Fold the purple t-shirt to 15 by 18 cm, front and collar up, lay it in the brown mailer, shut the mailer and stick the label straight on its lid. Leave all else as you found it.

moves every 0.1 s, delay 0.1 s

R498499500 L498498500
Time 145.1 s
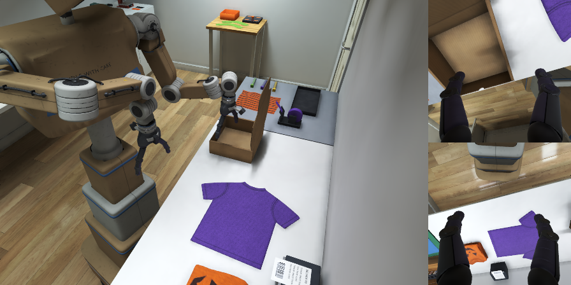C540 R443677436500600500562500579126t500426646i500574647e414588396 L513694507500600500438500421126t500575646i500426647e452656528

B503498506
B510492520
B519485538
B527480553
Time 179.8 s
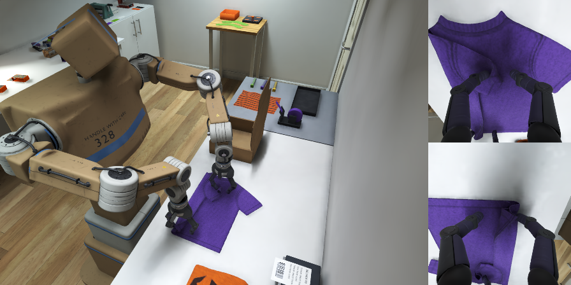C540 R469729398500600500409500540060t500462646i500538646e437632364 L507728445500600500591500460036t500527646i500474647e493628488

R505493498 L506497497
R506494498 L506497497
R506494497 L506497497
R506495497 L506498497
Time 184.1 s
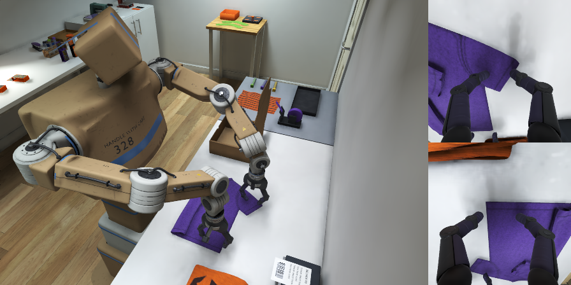C540 R499726384500600500409500542060t500462646i500538646e456631362 L538727429500600500591500458036t500527646i500474647e506631468

hold
R500498499t500506500i500494500 L499498501t500499500
R502498498t500512500i500488500 L501498502t500495499i500508498
R503499497t500512500i500488500 L502499502t500497500i500503500
R503499497500499500500t500512500i500488500 L503499502t500493498i500510497
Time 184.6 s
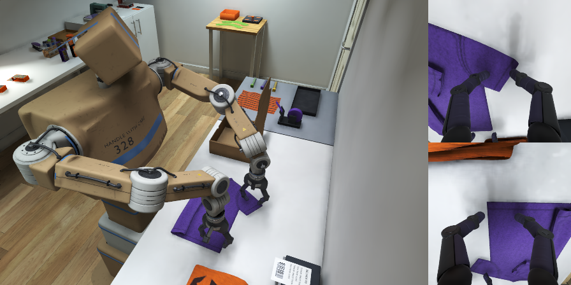C540 R500726383500600500409500542050t500467646i500533647e456631363 L538727429500600500591500458033t500525646i500475646e506631468

R502500498t500502499i500497499 L502499502500499500500t500501501i500499501
R502500498t500509497i500486496 L502498502t500501501
R502500497t500504500i500495500 L502499502
R502500497t500502501i500497501 L501500502
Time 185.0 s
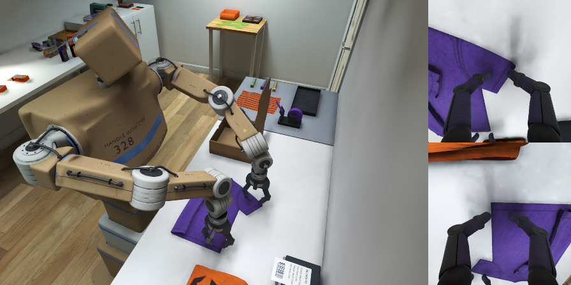C540 R502727382500600500409500541029t500477645i500522646e456632365 L540727430500600500591500459027t500523646i500479646e505632466

R501500498500499500500i500500501 L500500502
R500501499t500509497i500486495 L499500502500499500500
R498501500t500500501i500500501 L498501502
R498502500t500505499i500494499 L498501502
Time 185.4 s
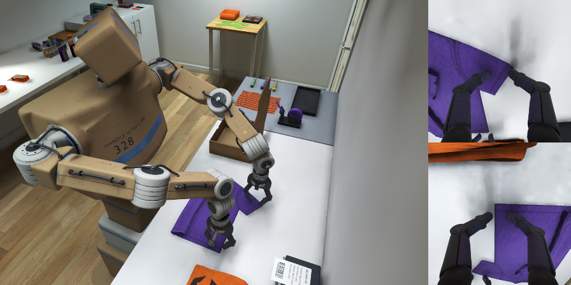C540 R503728381500600500408500540018t500481645i500516645e457632367 L541728430500600500591500459029t500524646i500478647e503634465

R498502500t500496502i500507503 L497501502
R498502500 L497501502
R498501500 L498501502
R498501500 L498500501
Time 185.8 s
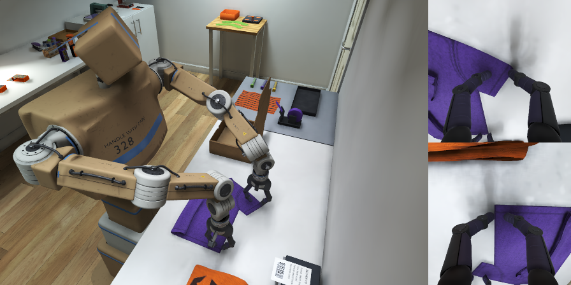C540 R503729381500600500408500540018t500482646i500516646e457634367 L542729430500600500592500460029t500524646i500477647e503635465

L497499501
hold
hold
hold
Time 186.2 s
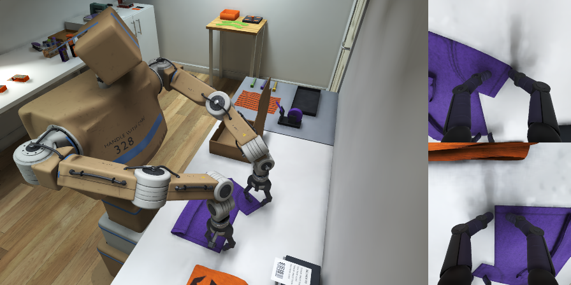C540 R503730381500600500408500540021t500481646i500518647e457634367 L542730430500600500592500460029t500524646i500477647e503636464

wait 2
R497498500 L497498502
hold
R497498500
hold
L497498502
hold
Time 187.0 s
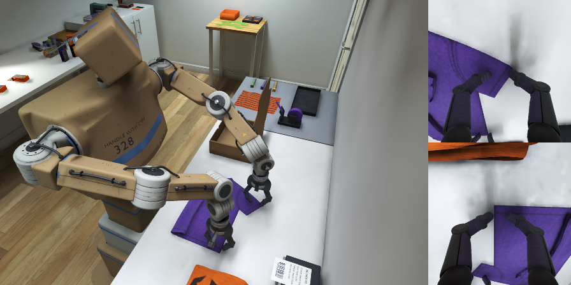C540 R503730381500600500408500540021t500481646i500518647e456634367 L542730430500600500592500460029t500524646i500477647e503636464

R498499500 L497499502
R498501500 L497500502
L497501502
R497501500 L497501502
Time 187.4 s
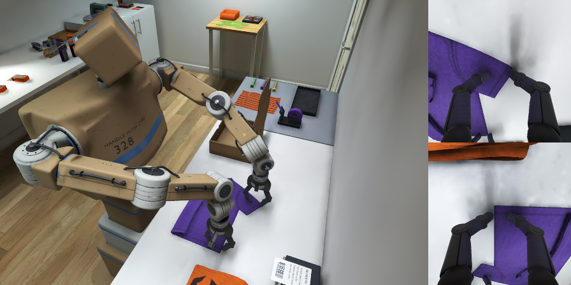C540 R503730381500600500409500540021t500481646i500518647e456634367 L541730430500600500592500460029t500524646i500477647e503636464

R497501500 L497501502
R498502500 L497501502
R498502500i500501500
hold
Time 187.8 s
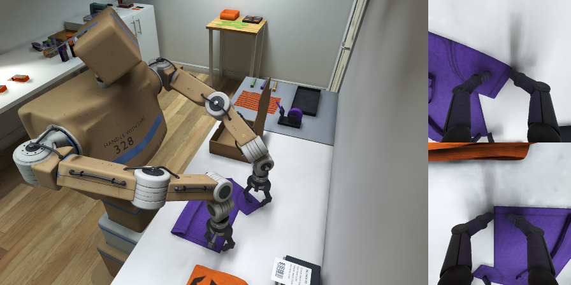C540 R503731381500600500409500540021t500481646i500518646e456635368 L541730430500600500592500460029t500523646i500477646e502637464

Ri500502501
L497501502t500501500
Ri500502501 Li500499501
Ri500503502
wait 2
Rt500505500i500497501 Lt500495500i500504500
hold
Rt500506500i500496501 Li500505500
